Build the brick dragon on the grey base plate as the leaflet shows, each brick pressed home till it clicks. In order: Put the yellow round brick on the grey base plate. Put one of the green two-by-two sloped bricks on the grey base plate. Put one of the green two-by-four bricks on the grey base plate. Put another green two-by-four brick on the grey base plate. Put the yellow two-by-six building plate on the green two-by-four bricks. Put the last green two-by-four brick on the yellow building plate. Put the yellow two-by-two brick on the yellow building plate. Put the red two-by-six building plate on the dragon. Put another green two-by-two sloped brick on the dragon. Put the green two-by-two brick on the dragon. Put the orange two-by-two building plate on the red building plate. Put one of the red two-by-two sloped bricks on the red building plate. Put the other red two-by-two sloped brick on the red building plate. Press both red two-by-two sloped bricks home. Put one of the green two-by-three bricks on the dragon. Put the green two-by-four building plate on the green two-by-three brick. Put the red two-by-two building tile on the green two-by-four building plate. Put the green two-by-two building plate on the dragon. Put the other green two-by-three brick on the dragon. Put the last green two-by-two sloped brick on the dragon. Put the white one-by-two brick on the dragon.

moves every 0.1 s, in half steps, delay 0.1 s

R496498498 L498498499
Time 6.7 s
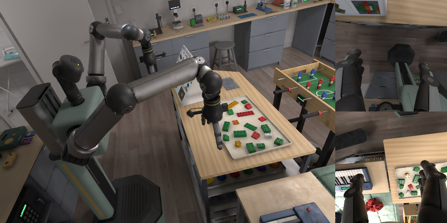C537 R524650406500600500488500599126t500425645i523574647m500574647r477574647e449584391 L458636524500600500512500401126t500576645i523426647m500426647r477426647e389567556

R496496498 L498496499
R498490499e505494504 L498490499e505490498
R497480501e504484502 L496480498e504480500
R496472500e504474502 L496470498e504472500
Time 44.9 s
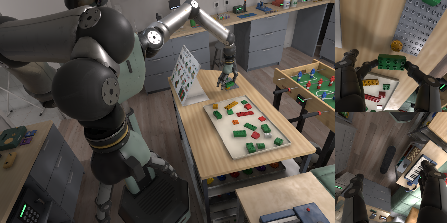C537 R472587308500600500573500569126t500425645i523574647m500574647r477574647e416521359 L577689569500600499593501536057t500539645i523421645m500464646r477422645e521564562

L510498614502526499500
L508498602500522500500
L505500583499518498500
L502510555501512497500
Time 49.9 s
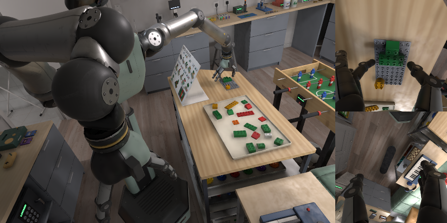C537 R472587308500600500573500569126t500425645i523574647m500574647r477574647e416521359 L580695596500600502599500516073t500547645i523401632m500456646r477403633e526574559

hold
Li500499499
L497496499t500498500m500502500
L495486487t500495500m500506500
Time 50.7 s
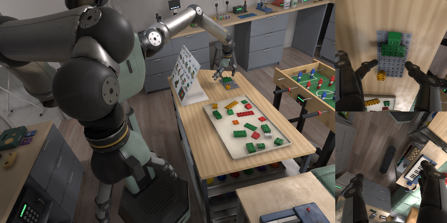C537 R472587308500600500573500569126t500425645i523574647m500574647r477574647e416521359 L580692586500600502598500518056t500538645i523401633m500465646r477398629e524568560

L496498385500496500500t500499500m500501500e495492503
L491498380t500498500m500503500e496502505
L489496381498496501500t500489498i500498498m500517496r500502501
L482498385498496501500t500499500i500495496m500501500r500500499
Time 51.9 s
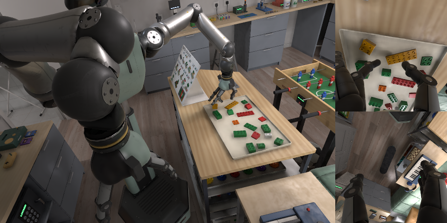C537 R472587308500600500573500569126t500425645i523574647m500574647r477574647e416521359 L560692517500600501597500526048t500534645i523397629m500468647r477397629e525569559

L430502426498496501500
L445512443
L463522463
L479518482
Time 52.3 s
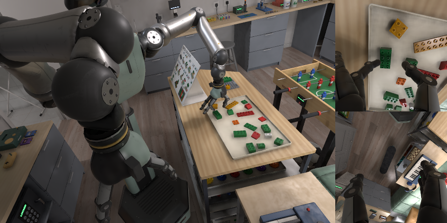C537 R472587308500600500573500569126t500425645i523574647m500574647r477574647e416521359 L546693501500600500596500528048t500534645i523397629m500468647r477397629e529574556

hold
L496498502
hold
hold
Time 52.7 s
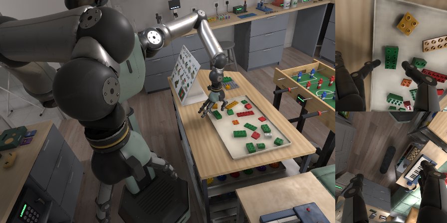C537 R472587308500600500573500569126t500425645i523574647m500574647r477574647e416521359 L543695498500600500596500528048t500534645i523397629m500468647r477397629e530576555

L497498499
L497504499t500496500m500504500
L498514501t500493500m500507500
L497522504t500490500m500510500
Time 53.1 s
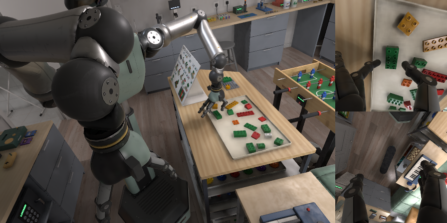C537 R472587308500600500573500569126t500425645i523574647m500574647r477574647e416521359 L543696498500600500596500528048t500534645i523397629m500468647r477397629e530577555

L498520501t500488500m500511500
L497514499t500496499i500501501m500505499r500501501
L497508499t500488496i500505504m500517494r500504504
L496506500t500481493i500506505m500528487r500506505
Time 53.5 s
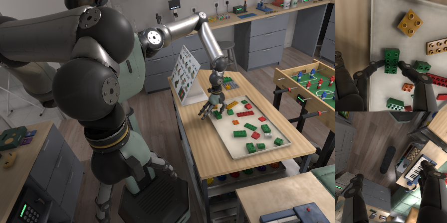C537 R472587308500600500573500569126t500425645i523574647m500574647r477574647e416521359 L543700498500600500596500528029t500524645i523397629m500478647r477397629e531579554

Lt500476490i500506505m500534483r500506505
L497500499i500506505m500533484r500506505
L498496501i500506505r500506505
L496484502i500507505r500506505
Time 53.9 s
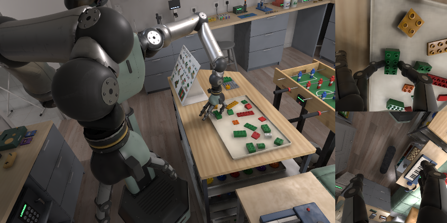C537 R472587308500600500573500569126t500425645i523574647m500574647r477574647e416521359 L543701498500600500596500528025t500523644i523404635m500480645r477404635e531579554

L496462502i500507504r500506504
L510452519499490498500i500507504
L536458551499470498500i500507504r500503502
L554472578500454500500i500507504r500504502e469462527
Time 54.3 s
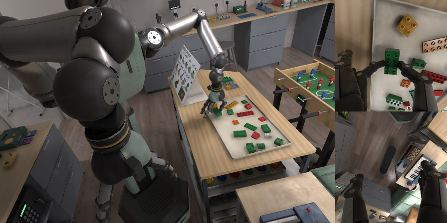C537 R472587308500600500573500569126t500425645i523574647m500574647r477574647e416521359 L544694500500600500595500531025t500523644i523412640m500480645r477410639e529574556

L565482597501446502500i500507504r500505503
L566490603500444500500
L561492608500444500500i500504502r500504502
L556492611500442500500
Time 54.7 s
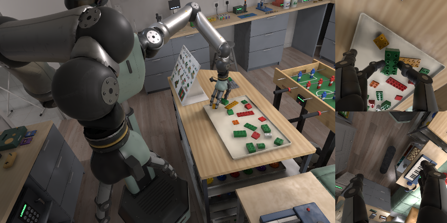C537 R472587308500600500573500569126t500425645i523574647m500574647r477574647e416521359 L560690523500600500573500568025t500523644i523420644m500480645r477415642e522565562

L552494613501442497500
L546496614502444499500r500502501
L544496617500442500500
L541498616499444498500
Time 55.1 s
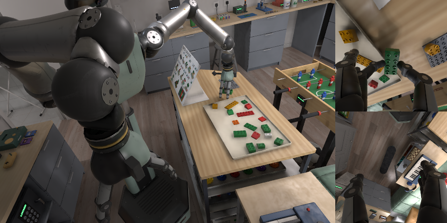C537 R472587308500600500573500569126t500425645i523574647m500574647r477574647e416521359 L571689548500600500537500593025t500523644i523421645m500480645r477418644e520563563

L538498615502444499500
L535498610502446499500
L530498591500456500500
L522504568500468500500
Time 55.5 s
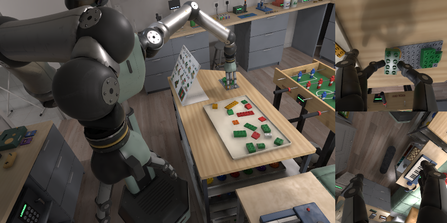C537 R472587308500600500573500569126t500425645i523574647m500574647r477574647e416521359 L579690570500600500501500600025t500523644i523421645m500480645r477419644e521566562

L512518539502480499500
L503520519502490499500
hold
hold
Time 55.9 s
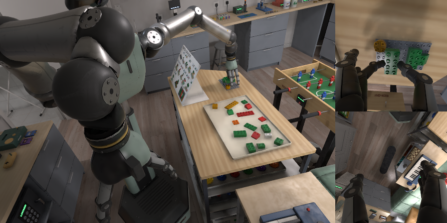C537 R472587308500600500573500569126t500425645i523574647m500574647r477574647e416521359 L583693581500600500483500599025t500523644i523421645m500480645r477419644e525572560

hold
L497498499
L497502499
L499510498
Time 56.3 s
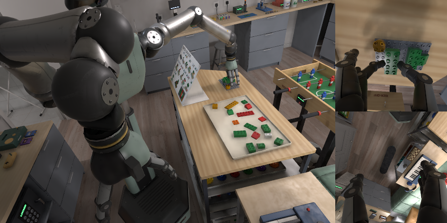C537 R472587308500600500573500569126t500425645i523574647m500574647r477574647e416521359 L583693580500600500483500599025t500523644i523421645m500480645r477419644e525572560

L500514500
L498516501
L497516499
L496514497
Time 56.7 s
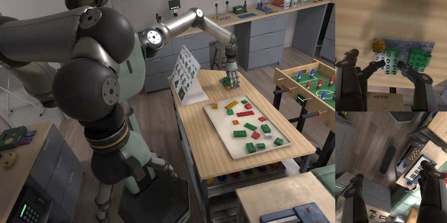C537 R472587308500600500573500569126t500425645i523574647m500574647r477574647e416521359 L583697580500600500484500599025t500523644i523421645m500480645r477419644e526575559

L497510499
L498508501
L498506501
L497502499
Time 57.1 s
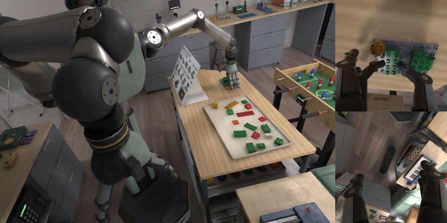C537 R472587308500600500573500569126t500425645i523574647m500574647r477574647e416521359 L583699580500600500483500599025t500523644i523421645m500480645r477419644e527576558

hold
hold
L497508499
L497516499
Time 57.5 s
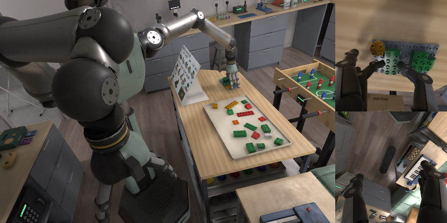C537 R472587308500600500573500569126t500425645i523574647m500574647r477574647e416521359 L583699580500600500483500599025t500522644i523421645m500480645r477419644e527576558

L497520499
L497526499500500500500
hold
hold
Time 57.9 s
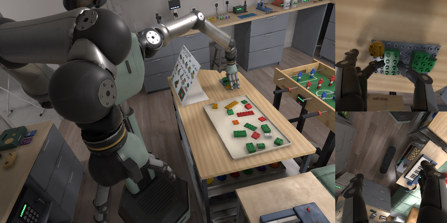C537 R471587307500600500573500569126t500425645i523574647m500574647r477574647e416521359 L583701580501600500483500599025t500522643i523421645m500479645r477419644e528578558

L496510497
L496500497
L496500497
hold
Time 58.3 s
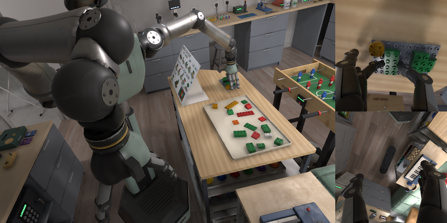C537 R472587308500600500573500569126t500425645i523574647m500574647r477574647e416521359 L583700580500600500483500599025t500522643i523421645m500479645r477419644e527577558

L497500499
hold
Lt500483494i500501500m500526489r500501500
L497500499t500494498m500509497
Lt500501500i500499500m500500501r500499500
Li500499500m500499500r500499500
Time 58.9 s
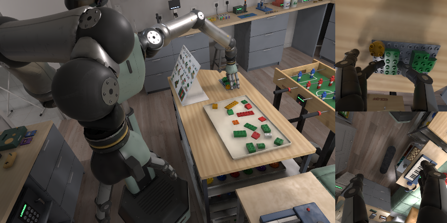C537 R472587308500600500573500569126t500425645i523574647m500574647r477574647e416521359 L583700580500600500483500599027t500523644i523422645m500478645r477420644e527577558

Lt500501500
L497498499m500500499
Lt500503500m500498500
Lm500497500
L497496499t500503500
L497486499i500495497r500495497
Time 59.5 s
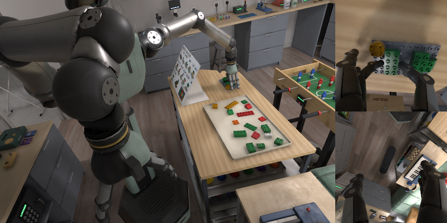C537 R472587308500600500573500569126t500425645i523574647m500574647r477574647e416521359 L583700580500600500483500599034t500527644i523421645m500475645r477419644e527576558

L497474499t500502501i500487493m500498501r500489493
L497464499t500502501i500483489m500498501r500488492
L496462500t500502501i500483489m500498501r500487491
L498474501i500490492r500488491
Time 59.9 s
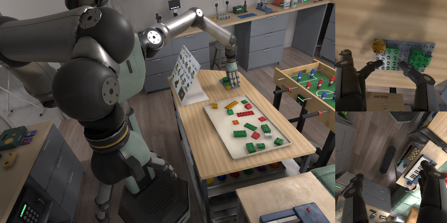C537 R472587308500600500573500569126t500425645i523574647m500574647r477574647e416521359 L583695580500600500483500599038t500529645i523407637m500473646r477409638e526573559

Li500491493r500491493
L497498499t500501500i500493494m500499500r500494495
Li500496496
Li500498498
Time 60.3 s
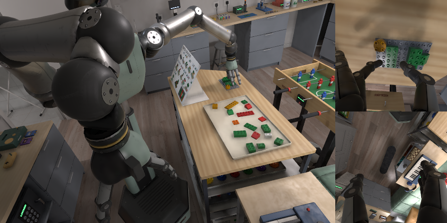C537 R472587308500600500573500569126t500425645i523574647m500574647r477574647e416521359 L583693580500600500483500599040t500530645i523398630m500472646r477398630e525571560

Lt500507502m500493502
Lt500522505m500478504
Lt500537502m500465502
Lt500537499m500465499
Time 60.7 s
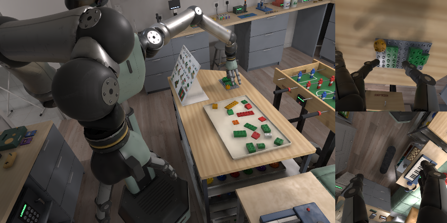C537 R472587308500600500573500569126t500425645i523574647m500574647r477574647e416521359 L583693580500600500483500599062t500540648i523398629m500460650r477398629e525571560

Lt500531496m500472496
Lt500517496
Lt500509497
hold
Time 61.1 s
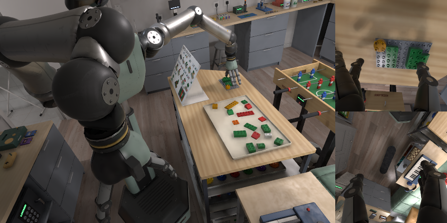C537 R472587308500600500573500569126t500425645i523574647m500574647r477574647e416521359 L583693580500600500483500599126t500573646i523398629m500427647r477398629e525571560

L496496497t500501499m500501500
L495486487500498500500t500496500m500505500e491500509
L493478474500494500500t500493500m500509500e486490512
L489486458499490498500t500490500m500511500
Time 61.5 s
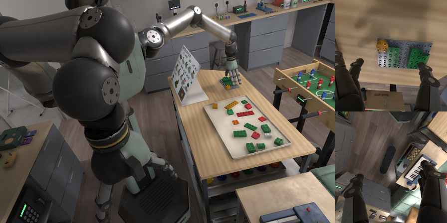C537 R472587308500600500573500569126t500425645i523574647m500574647r477574647e416521359 L583691578500600500482500598125t500572645i523398629m500430647r477398629e524571561

L484496448498488501500t500489500m500511500
L485502438498488501500t500491500m500511500
L486502439497488499500t500493500m500511500
L484502440497488499500t500494499m500511499
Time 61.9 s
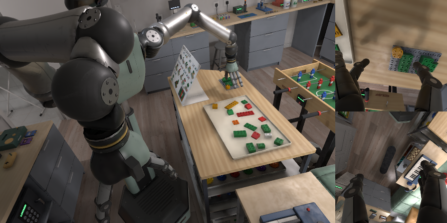C537 R472587308500600500573500569126t500425645i523574647m500574647r477574647e416521359 L580691566500600499474501596100t500561646i523398629m500443647r477398629e522569563

L484502439497488499500t500494499m500511499
L484502440497488499500t500493499m500511495
L486502439497486499500t500492500m500511492
L485502438500486500500t500491500m500511488
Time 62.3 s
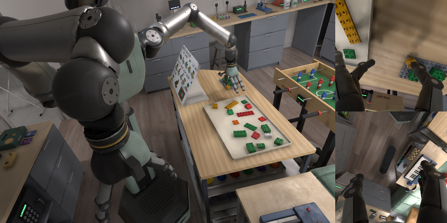C537 R472587308500600500573500569126t500425645i523574647m500574647r477574647e416521359 L577692553501600497464503593080t500554645i523398629m500457644r477398629e521568563

L484502439500488500500t500491498m500511488
L484502440497488499500t500491495m500510492
L484502440497488499500t500491492m500510496
L484502440497488499500t500491489m500509498
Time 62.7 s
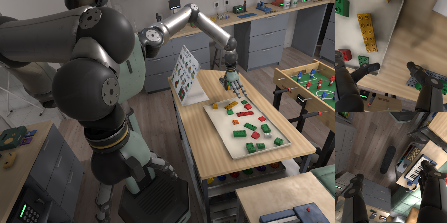C537 R472587308500600500573500569126t500425645i523574647m500574647r477574647e416521359 L575693539502600497455504589056t500544643i523398629m500470632r477398629e521569563

L484502440497488499500t500490487m500506499
L486502439499488498500t500490491m500504500
L486506439499488498500t500491495m500502500
L486516448498490501500t500493498
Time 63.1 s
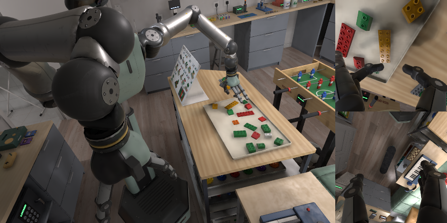C537 R472587308500600500573500569126t500425645i523574647m500574647r477574647e416521359 L572694526503600496447505585037t500532629i523398629m500478631r477398629e523571562

L488524464498492501500t500494500
L492516481
L495504496t500495500i500501501m500504499r500501501
Lt500500501i500499500m500501500r500499500
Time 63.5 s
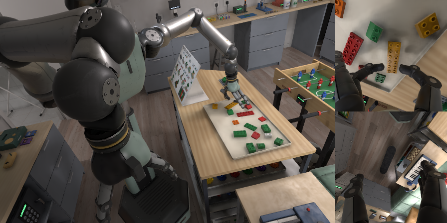C537 R472587308500600500573500569126t500425645i523574647m500574647r477574647e416521359 L571698519503600495443506582029t500525629i523398629m500479631r477398629e526574559

Lt500501500
Lt500499500m500498500
hold
L498506501m500499500
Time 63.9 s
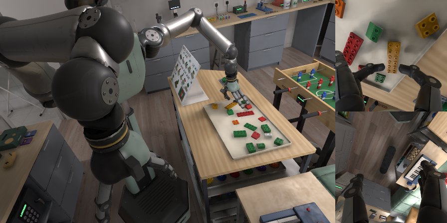C537 R472587308500600500573500569126t500425645i523574647m500574647r477574647e416521359 L570697519503600495443506582028t500525629i523398630m500479630r477398630e526574559

L498520501
L500526500
L498524501
L497518499
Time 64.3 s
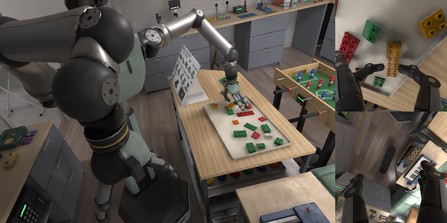C537 R472587308500600500573500569126t500425645i523574647m500574647r477574647e416521359 L571702519503600495443506582027t500524629i523398630m500479630r477398630e528576558

L498512501
hold
L497500499
hold
